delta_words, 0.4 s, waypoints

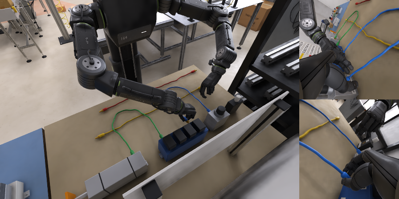R 153 609 388, 12 98 -16, 88 -3 47, 10, tips 12 26 104, 20 48 105, 6 48 105, -8 36 47, -18 35 43. L 275 575 508, 13 94 -30, 86 5 51, 26, tips 12 -20 104, 20 -58 105, 5 -58 105, -8 -34 55, -18 -33 50. Base. Camera 1505, -3 77 64, 100 4 0

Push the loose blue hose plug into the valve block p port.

R right 2 up 1 near 5 close 10t502516495i499491497m499493497r500500500l500500500 L right 0 tipaway 0 close 1t501500500i500499500m500500500l500500500 B500500500
